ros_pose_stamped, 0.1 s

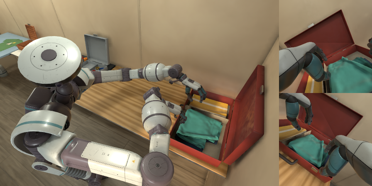R 720 37 184, 18 2 -98, 89 -43 15, 66, tips 21 15 153, 30 101 155, 6 101 155. L 896 156 220, 25 -30 -92, -76 53 -38, 47, tips 21 -25 153, 30 -92 155, 5 -93 154. Base. Camera 473 -585 1006, 3 74 -67, 100 -7 -4
right_pose: {position: {x: 0.7197, y: 0.0369, z: 0.1839}, orientation: {x: 0.842, y: 0.532, z: 0.081, w: 0.039}}
right_gripper: {position: 0.0657}
right_thumb: {thumb_x: 0.0208, thumb_y: 0.0151, thumb_z: 0.1530}
right_index: {index_x: 0.0297, index_y: 0.1014, index_z: 0.1547}
right_middle: {middle_x: 0.0056, middle_y: 0.1010, middle_z: 0.1548}
left_pose: {position: {x: 0.8962, y: 0.1565, z: 0.2200}, orientation: {x: -0.445, y: 0.873, z: -0.195, w: 0.045}}
left_gripper: {position: 0.0474}
left_thumb: {thumb_x: 0.0213, thumb_y: -0.0246, thumb_z: 0.1530}
left_index: {index_x: 0.0297, index_y: -0.0918, index_z: 0.1547}
left_middle: {middle_x: 0.0055, middle_y: -0.0931, middle_z: 0.1545}
base: {forward: 0.0000, left: 0.0000, turn_left: 0.000}

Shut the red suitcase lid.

right_pose: {position: {x: 0.7022, y: 0.0347, z: 0.1950}, orientation: {x: 0.829, y: 0.551, z: 0.080, w: 0.047}}
right_gripper: {position: 0.0687}
right_thumb: {thumb_x: 0.0218, thumb_y: 0.0132, thumb_z: 0.1531}
right_index: {index_x: 0.0294, index_y: 0.1011, index_z: 0.1547}
right_middle: {middle_x: 0.0056, middle_y: 0.1026, middle_z: 0.1548}
left_pose: {position: {x: 0.9040, y: 0.1450, z: 0.2447}, orientation: {x: -0.441, y: 0.863, z: -0.236, w: 0.072}}
left_gripper: {position: 0.0450}
left_thumb: {thumb_x: 0.0213, thumb_y: -0.0266, thumb_z: 0.1530}
left_index: {index_x: 0.0297, index_y: -0.0898, index_z: 0.1547}
left_middle: {middle_x: 0.0054, middle_y: -0.0919, middle_z: 0.1544}
base: {forward: 0.0001, left: 0.0001, turn_left: 0.000}
